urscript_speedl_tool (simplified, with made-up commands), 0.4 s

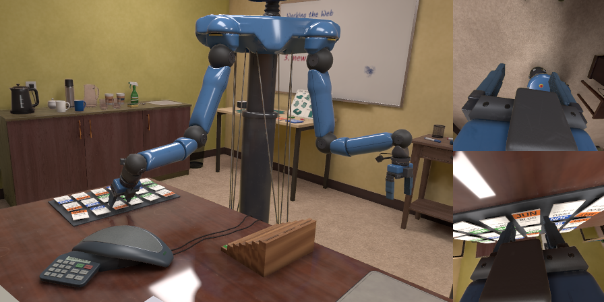R -396 556 1314, -41 80 44, -74 0 -68, 60. L 709 510 1363, 8 99 -7, -89 4 -46, 94. Base. Camera 598, 1 25 97, 100 -3 0

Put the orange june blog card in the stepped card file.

right: speedl(in_tool([0.018, -0.001, 0.024, 0.01, 0.00, -0.01]), a=5)
right: rq_move(119)
left: speedl(in_tool([0.000, 0.000, 0.000, 0.00, 0.00, 0.00]), a=5)
left: rq_move(0)
set_base([0.000, 0.000, 0.000])
